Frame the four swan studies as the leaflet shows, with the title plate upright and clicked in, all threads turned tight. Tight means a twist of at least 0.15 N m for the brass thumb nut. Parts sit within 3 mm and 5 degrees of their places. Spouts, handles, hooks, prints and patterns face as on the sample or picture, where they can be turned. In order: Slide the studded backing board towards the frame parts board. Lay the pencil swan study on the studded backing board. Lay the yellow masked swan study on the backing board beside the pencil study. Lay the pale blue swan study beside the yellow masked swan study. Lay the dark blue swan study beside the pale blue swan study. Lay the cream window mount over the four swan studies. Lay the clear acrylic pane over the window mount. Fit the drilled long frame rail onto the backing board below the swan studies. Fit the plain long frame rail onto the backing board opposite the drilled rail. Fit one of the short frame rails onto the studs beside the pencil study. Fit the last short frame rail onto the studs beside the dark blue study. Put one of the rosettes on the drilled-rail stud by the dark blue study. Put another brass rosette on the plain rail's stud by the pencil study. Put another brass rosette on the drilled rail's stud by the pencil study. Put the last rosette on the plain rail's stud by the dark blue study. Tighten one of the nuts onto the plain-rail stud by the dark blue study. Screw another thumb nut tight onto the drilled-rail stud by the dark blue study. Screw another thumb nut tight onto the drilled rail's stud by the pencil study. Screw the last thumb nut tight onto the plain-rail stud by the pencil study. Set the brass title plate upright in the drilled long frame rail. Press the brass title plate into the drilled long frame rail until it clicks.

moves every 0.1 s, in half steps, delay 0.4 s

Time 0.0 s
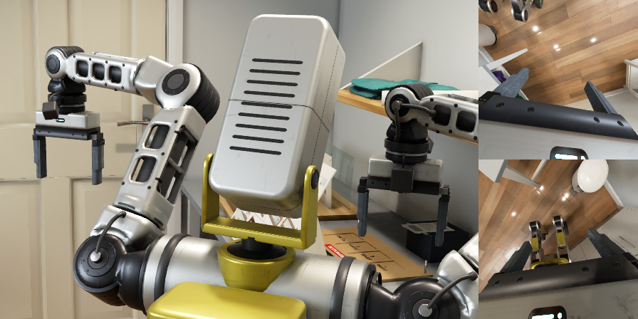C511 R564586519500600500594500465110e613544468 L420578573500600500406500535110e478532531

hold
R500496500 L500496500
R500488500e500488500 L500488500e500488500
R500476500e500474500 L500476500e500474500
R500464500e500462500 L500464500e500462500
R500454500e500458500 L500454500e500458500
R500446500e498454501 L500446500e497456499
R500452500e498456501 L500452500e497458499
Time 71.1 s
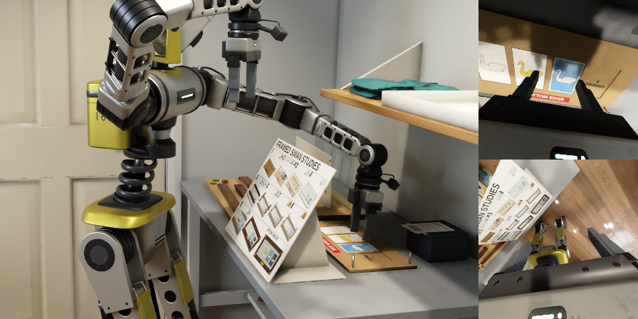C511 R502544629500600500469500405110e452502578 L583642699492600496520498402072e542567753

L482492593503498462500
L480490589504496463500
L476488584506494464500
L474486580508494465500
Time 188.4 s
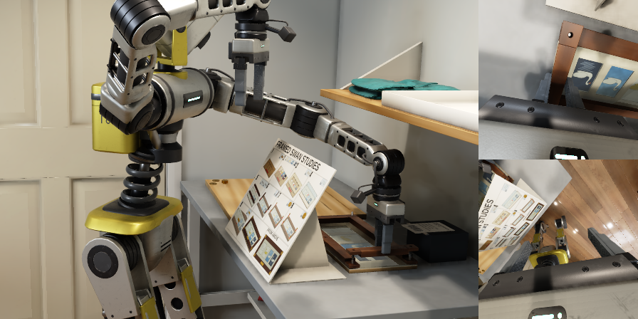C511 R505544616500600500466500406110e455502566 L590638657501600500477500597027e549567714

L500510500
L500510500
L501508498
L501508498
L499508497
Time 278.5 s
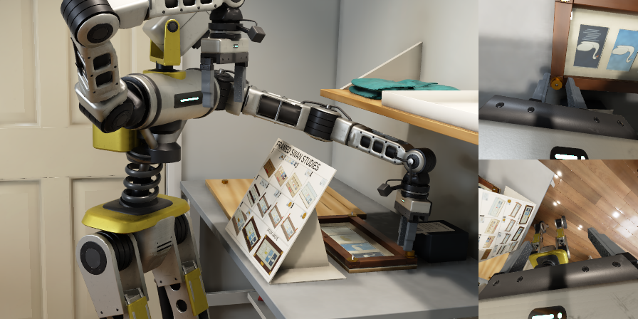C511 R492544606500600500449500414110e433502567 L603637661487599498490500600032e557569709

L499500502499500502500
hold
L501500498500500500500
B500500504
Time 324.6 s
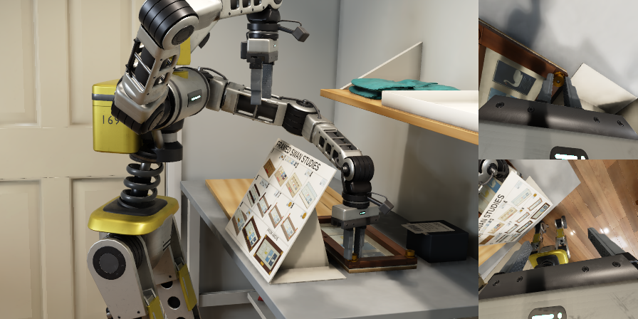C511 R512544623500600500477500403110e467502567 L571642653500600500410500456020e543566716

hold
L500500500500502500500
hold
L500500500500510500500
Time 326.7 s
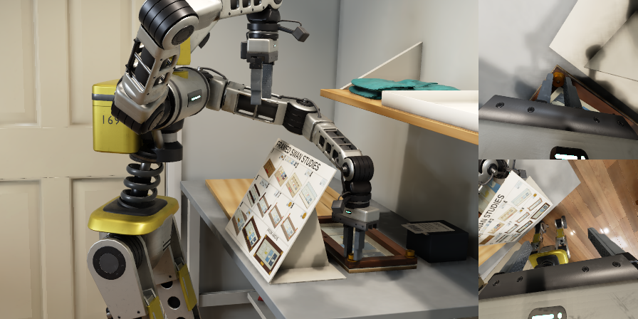C511 R512544623500600500477500403110e467502567 L571642653500600500440500580022e543565716

L503478502497494500500
L508474509493486502500
L514486515488478506500
L517496520485470506500
L517500525485468506500
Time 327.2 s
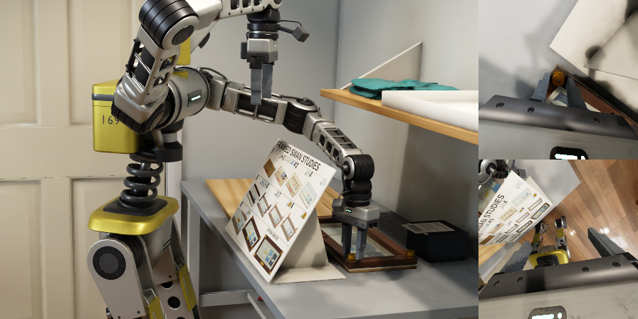C511 R512544623500600500477500403110e467502567 L571640653499600500439500579032e544565716

L515500531487468508500
L511500536487466510500
L509500542490466510500
L507498548490466510500
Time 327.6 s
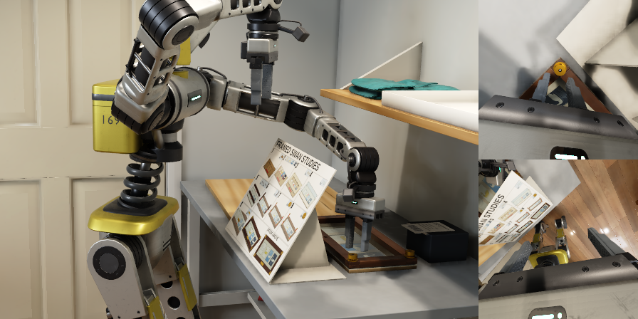C511 R512544623500600500477500403110e467502567 L574637657497599490426504567032e545564723

L502498554491466508500
L500498560493466510500
L497498565494466511500
L493498570496464509500e482490571
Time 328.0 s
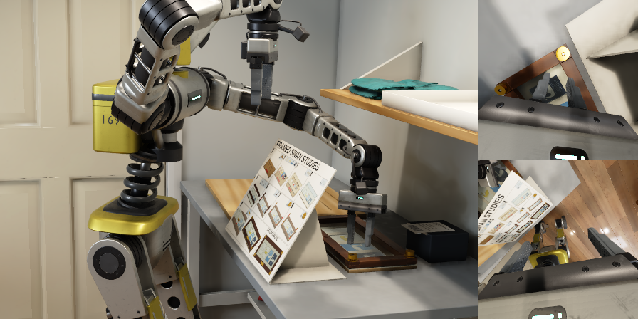C511 R512544623500600500477500403110e467502567 L577637665494598481411503546032e545565734

L488498576498464509500
L484498582498464509500
L478500586500466510500
L476498589503466510500
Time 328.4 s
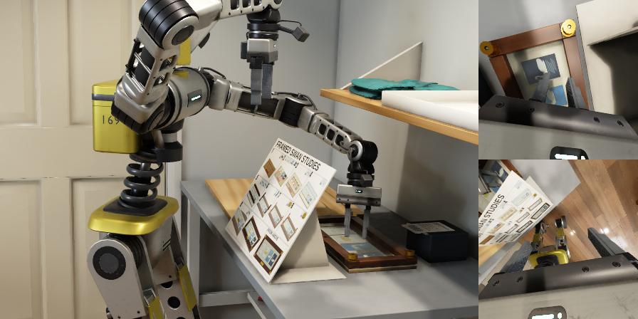C511 R512544623500600500477500403110e467502567 L576637678493596474402498521032e542566749

L473498590504464508500
L468498593504464508500
L464498595504464508500
L460498595507466508500
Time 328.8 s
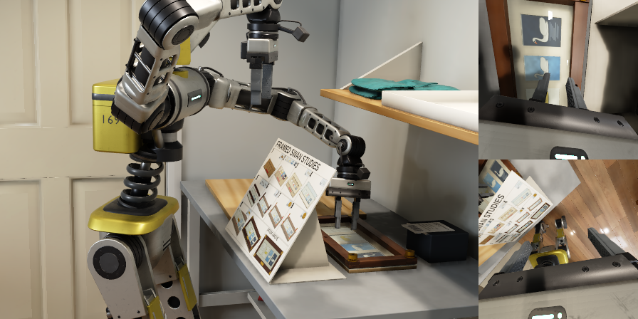C511 R512544623500600500477500403110e467502567 L573636696494596471401492494032e536563766

L458498593508466506500
L455498591508464506500
L452498591508464506500
L449498589508466506500
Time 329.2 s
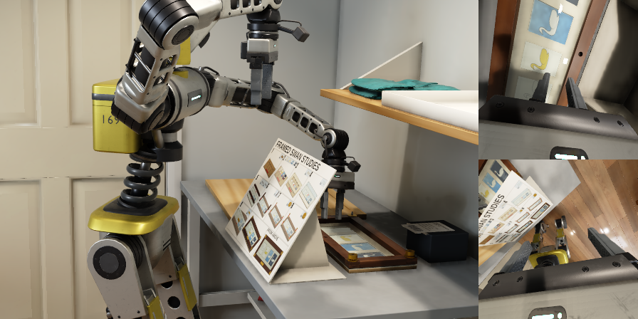C511 R512544623500600500477500403110e467502567 L565636717497596473407487466032e524560781

L447498585506466505500
L446498582506464505500
L446498579508464506500
L444496575508464506500
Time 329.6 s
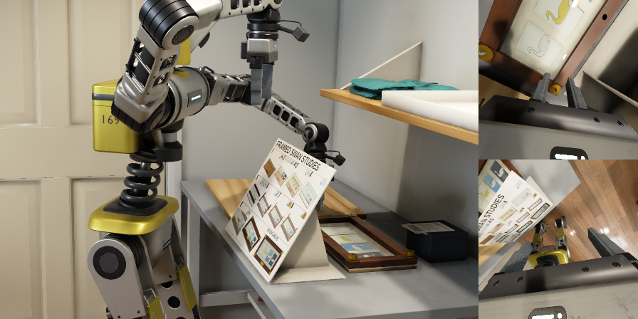C511 R512544623500600500477500403110e467502567 L555635737499598478420486442032e509556794

L441496573508464503500e421480519
L440496570508466503500
L439496565508466503500
L439498562506464505500
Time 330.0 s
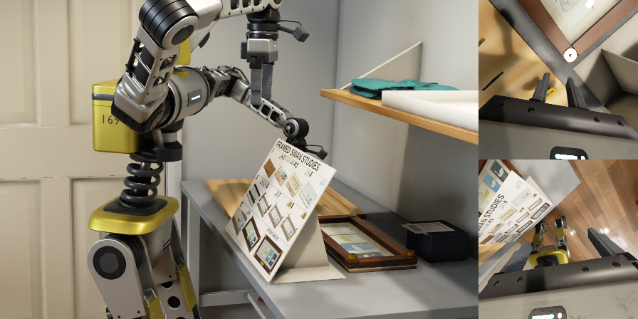C511 R512544623500600500477500403110e467502567 L543635754501599483438487422032e492550801

L440498557506464505500
L439496555506464505500
L437496551506464502500e431476489
L437496548506464502500e429482485
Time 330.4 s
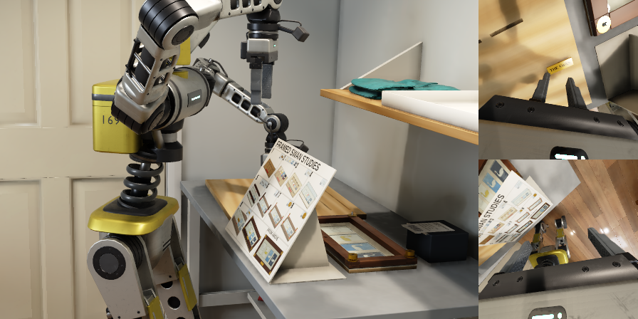C511 R512544623500600500477500403110e467502567 L530634769502599489462491408032e474545804

L438496543505464504500
L437496541505464504500
L441496536505466504500
L445498531505468504500
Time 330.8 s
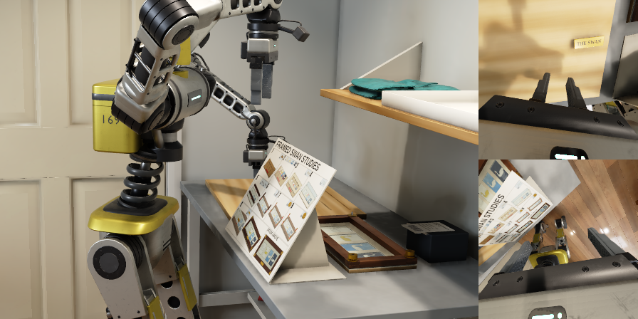C511 R512544623500600500477500403110e467502567 L517633781502600494488495401032e459539802

L455498524503472502500e463488483
L468498516503480502500e470494487
L480498510502490501500
hold
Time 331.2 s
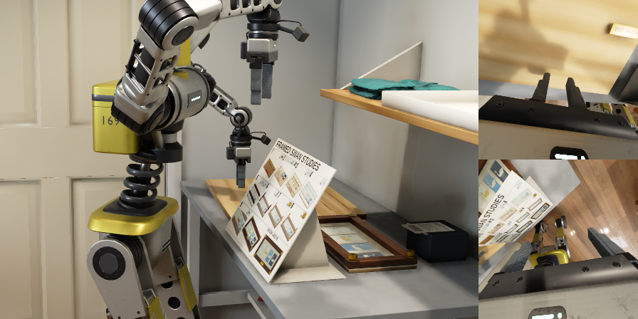C511 R512544623500600500477500403110e467502568 L504632789501600498515498401032e447534798

hold
hold
B500500498
B499500491
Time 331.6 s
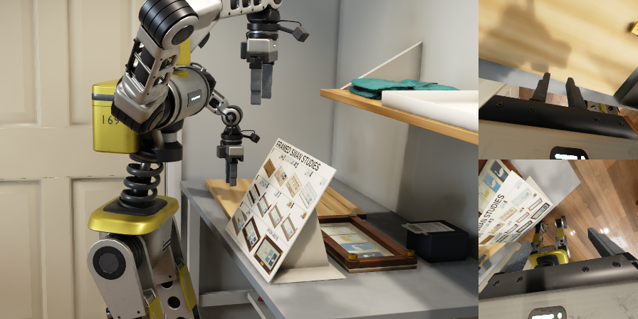C511 R512544623500600500477500403110e467502567 L497631792500600500527500404032e440533795

B498500482
B498500473
R498500499 B497500464
L501500498 B496500455
L501500498 B495500447
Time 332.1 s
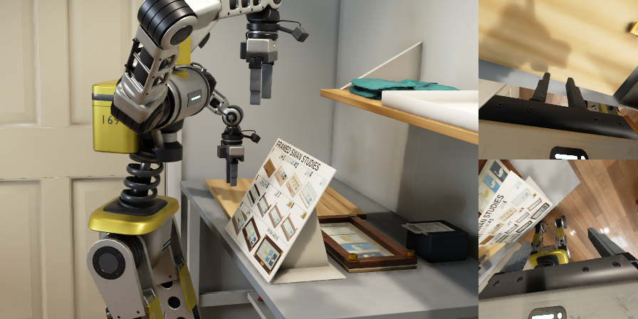C511 R511544622500600500476500403110e466502567 L499631792500600500526500403032e441532795

B495500440
B495501434
B494501429
L502500501 B494500425
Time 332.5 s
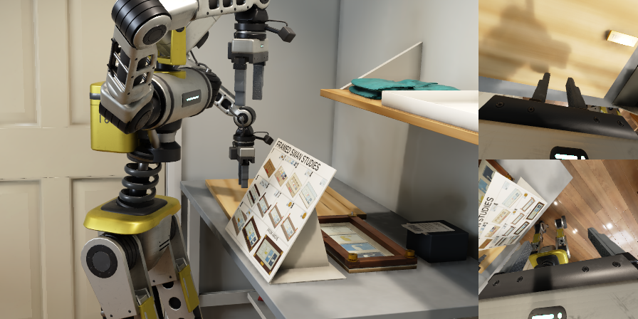C511 R503544616500600500466500406110e452502566 L509632786500600500516500401032e452532795

R498500499 B493500422
L501500498 B493501420
B493501419
B494501419
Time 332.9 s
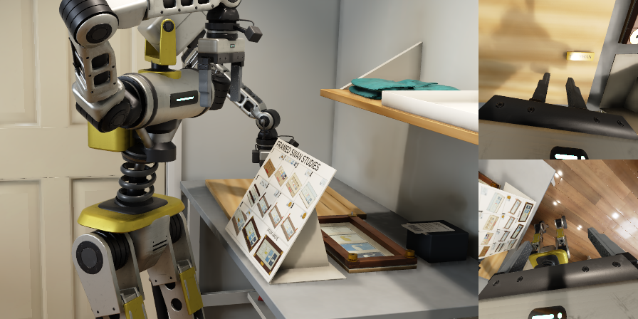C511 R488544607500600500448500414110e428502568 L527632772500600500496500400032e473533793

B494500420
B493500422
B493500426
B494501431
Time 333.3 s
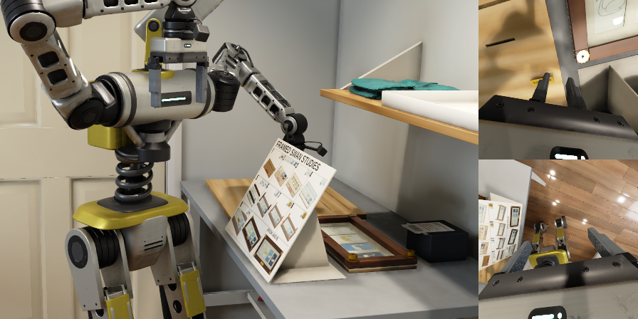C511 R467544600500600500429500429110e399502577 L544632752500600500472500404032e497533784

B495501437
B496500444
B496500451
R500500500 L499500502 B496500458
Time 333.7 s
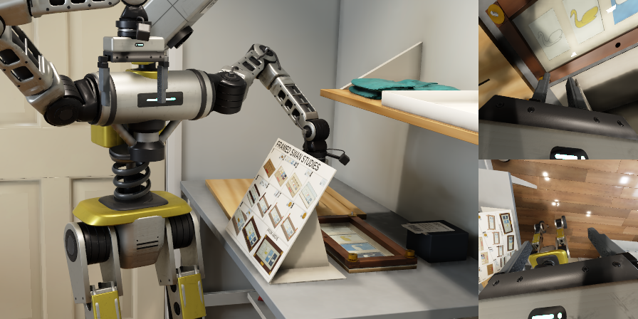C511 R445544599500600500415500448110e374502592 L556632727500600500451500413032e518533770

B497500467
L501500502 B498500476
R502500499 B499500486
R502500499 L501500502 B499500494
